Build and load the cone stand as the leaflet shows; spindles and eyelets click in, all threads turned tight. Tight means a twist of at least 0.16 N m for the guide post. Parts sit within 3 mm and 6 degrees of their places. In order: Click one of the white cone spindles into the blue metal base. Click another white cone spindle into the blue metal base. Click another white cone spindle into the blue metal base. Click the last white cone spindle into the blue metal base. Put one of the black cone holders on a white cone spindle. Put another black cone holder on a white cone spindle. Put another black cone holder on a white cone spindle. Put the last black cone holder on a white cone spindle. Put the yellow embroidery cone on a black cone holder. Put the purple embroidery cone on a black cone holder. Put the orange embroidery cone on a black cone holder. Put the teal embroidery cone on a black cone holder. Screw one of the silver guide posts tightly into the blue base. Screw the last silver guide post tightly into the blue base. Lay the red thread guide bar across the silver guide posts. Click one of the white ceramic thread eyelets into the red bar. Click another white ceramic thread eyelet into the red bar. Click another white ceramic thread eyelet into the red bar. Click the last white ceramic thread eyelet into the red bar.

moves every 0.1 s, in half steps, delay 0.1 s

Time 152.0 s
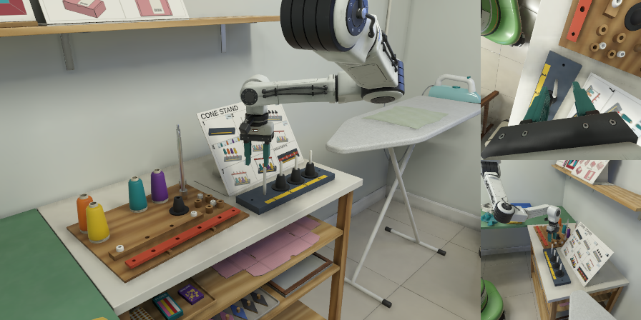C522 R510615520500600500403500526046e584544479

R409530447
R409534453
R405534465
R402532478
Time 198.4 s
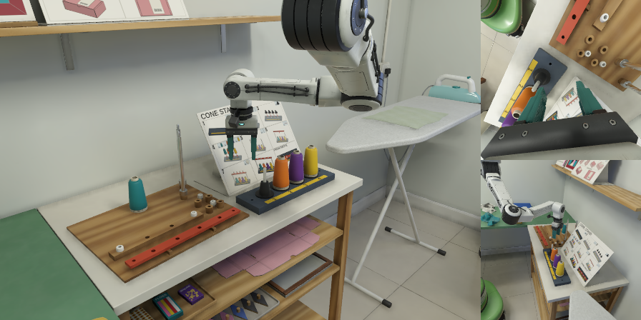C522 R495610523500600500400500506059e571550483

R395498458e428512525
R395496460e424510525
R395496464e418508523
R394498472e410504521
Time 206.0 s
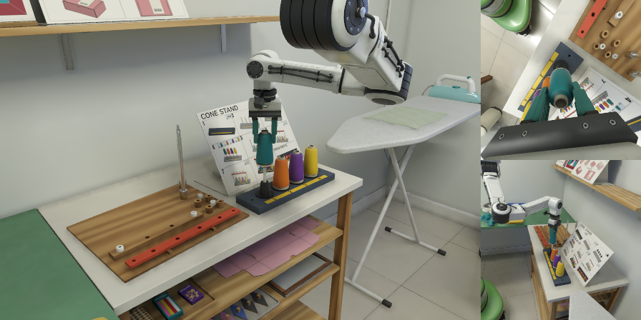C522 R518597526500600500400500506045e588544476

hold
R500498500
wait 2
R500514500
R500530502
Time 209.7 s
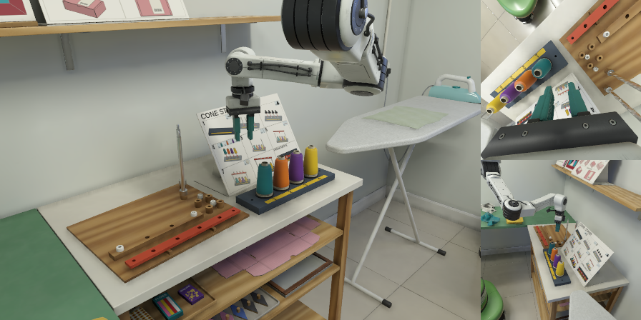C522 R499593528500600500405500470030e573538489

R436460519500462500500e449458541
R436464521500462502500e445464537
R432468523500464502500e441468533
R430472523500464500500
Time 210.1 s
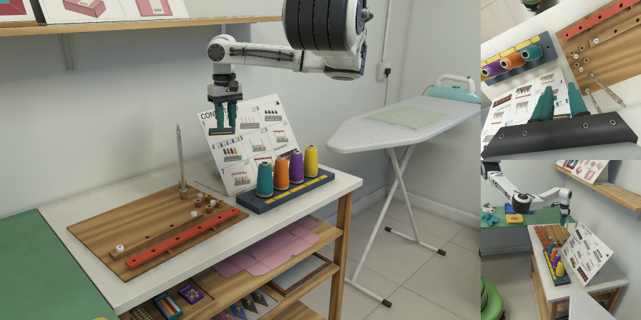C522 R485585532500600500416500445030e561530496

R428478521500462500500
R428486513500462500500
R426496503502462500500
R428504493502464500500
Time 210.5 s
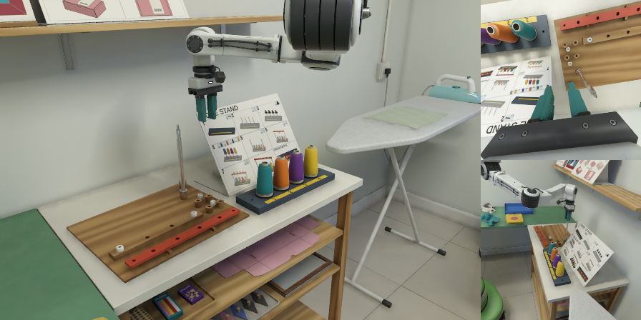C522 R472581535500600499431500427030e550526500

R432512485500466502500e444492509
R440518481500472502500e452498505
R448520483500478500500
R460520485500486500500
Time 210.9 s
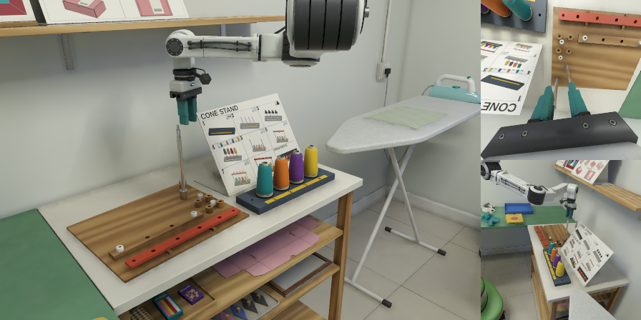C522 R457584532500600500452500412030e536526502

R476514490
R488510494
hold
R496502498
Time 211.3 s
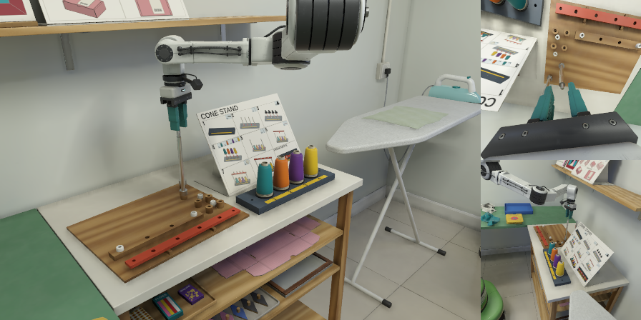C522 R452587530500600500456500410030e533527502

hold
hold
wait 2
R500500500
hold
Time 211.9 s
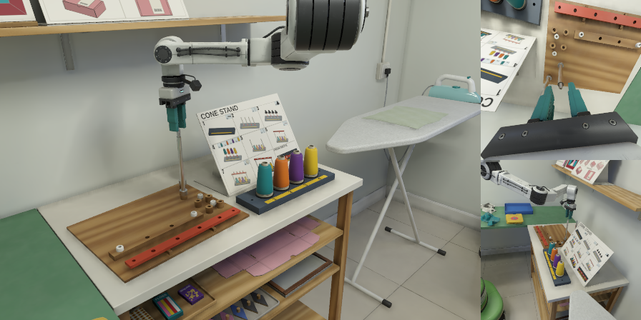C522 R451587530500600500456500410030e532527502

hold
Re500486504
Re500460510
Re502440512
Re496434512
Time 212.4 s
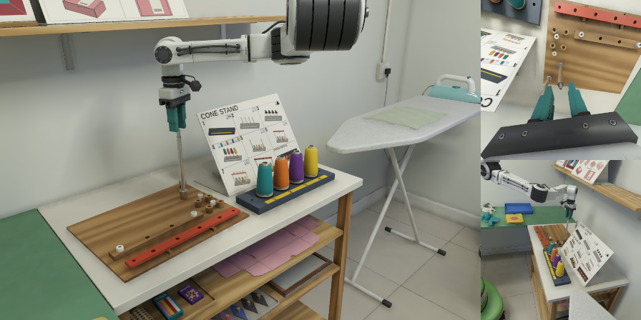C522 R451587530500600500456500410030e532523503

Re496436508
Re492434506
Re488440504
hold
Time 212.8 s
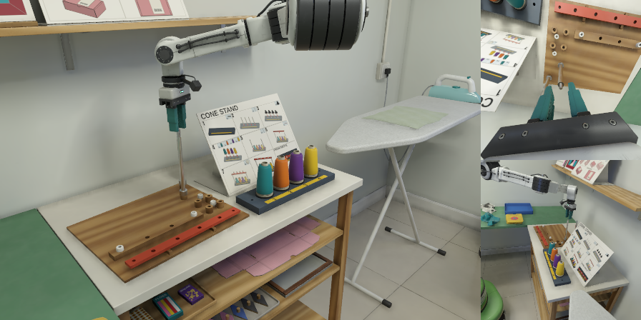C522 R451587530500600500456500410030e531507505

hold
hold
hold
R502516500
R502534500
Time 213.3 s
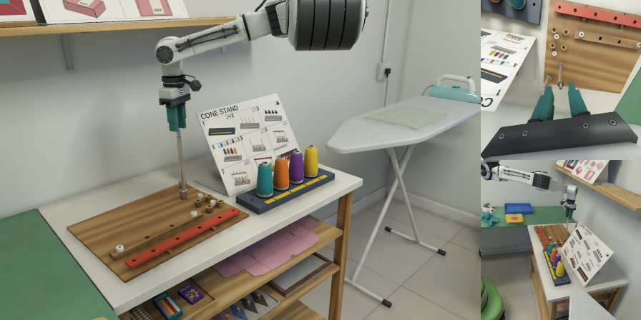C522 R451587530500600500456500410030e530506505

R502552498e494526498
R500558498e494528496
R500560500e492534496
R500558500e490534496
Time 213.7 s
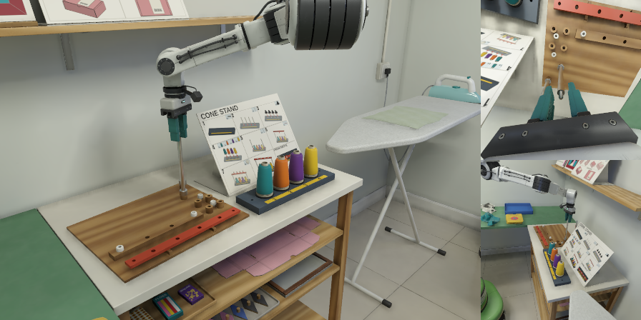C522 R451598530500600500456500410030e529513504

R500548500
R500534500
R502520500
hold
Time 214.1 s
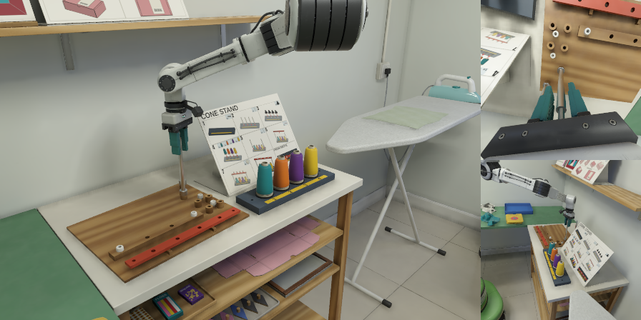C522 R452607530500600499456500410030e527518503

R500498500
R500498500500500500470
hold
hold
hold
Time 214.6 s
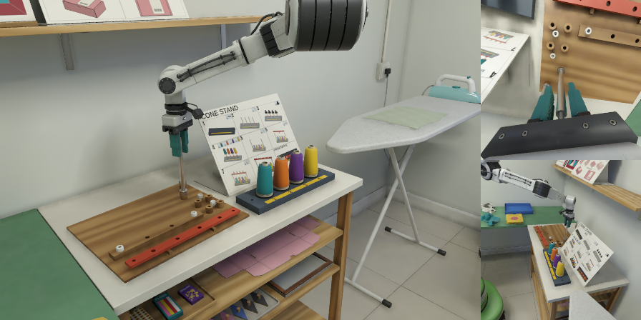C522 R452608530500600500456500410028e527518503

hold
hold
hold
hold
R500478498
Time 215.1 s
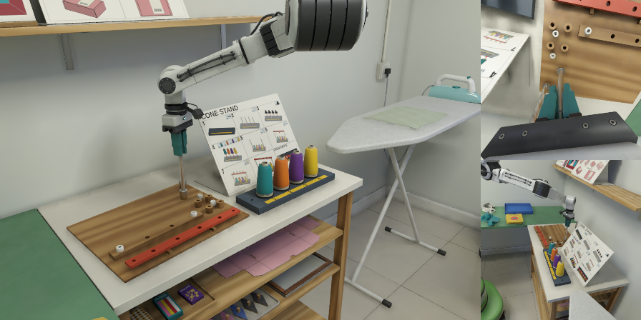C522 R452608530500600500456500410014e527518503

R502454500
R506432502
R516426504500498500500e524452506
R542430509500490500500e548448503
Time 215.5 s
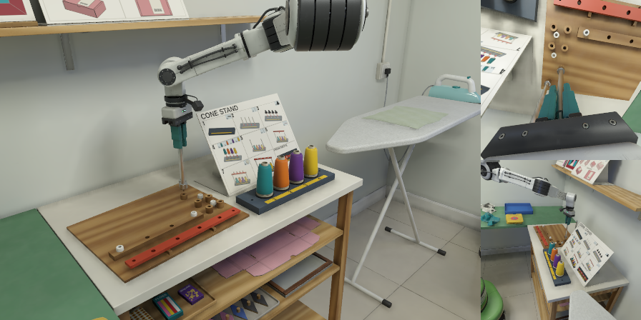C522 R452598530500600500456500410014e531511504

R568440515500480500500e566454501
R584456519500470500500e578464497
R586464521500464500500
R590470523500462500500
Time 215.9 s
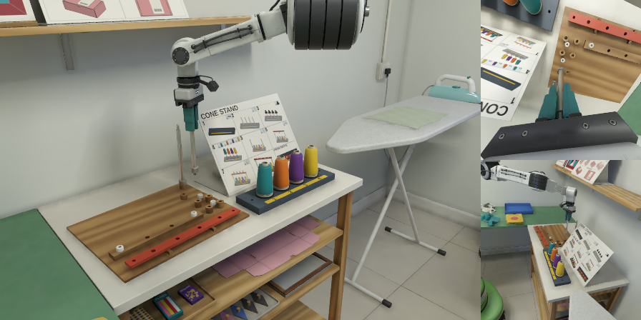C522 R464588533500600500468500405014e542504504

R590472523500460500500
R592476523500460500500
R590474525500462498500e564474481
R590474527500462498500e560472479
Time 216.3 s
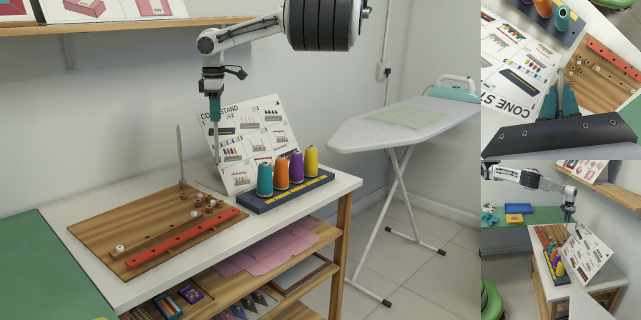C522 R485581539500600500499500400014e561499501

R586472529500462500500
R587470533500462500500
R583468539500460500500
R579464545500460500500
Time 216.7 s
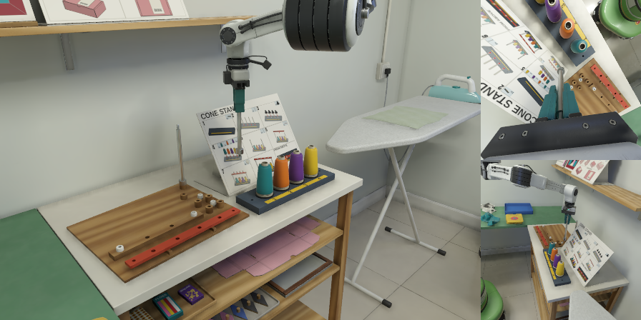C522 R503576545500600500526500404014e572495496

R575462547500462500500e526482486
R577464545500462500500e524482486
R583468539500460498500e528490484
R587470535500460498500e530492482
